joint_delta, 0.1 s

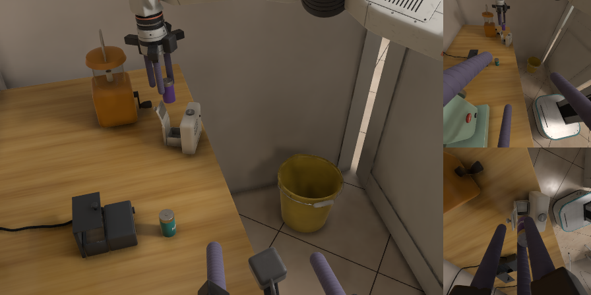R joints 112 54 41 38 93 104 13, 633 -699 173, -4 7 -100, -94 -34 1, 39. L joints 132 27 35 88 44 -72 114, 620 3 339, -18 -88 -44, -95 5 30, 116. Torso joints 750. Camera 726 248 765, -19 -73 -65, -96 27 -2

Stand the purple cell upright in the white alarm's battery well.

R500501500502500499501486
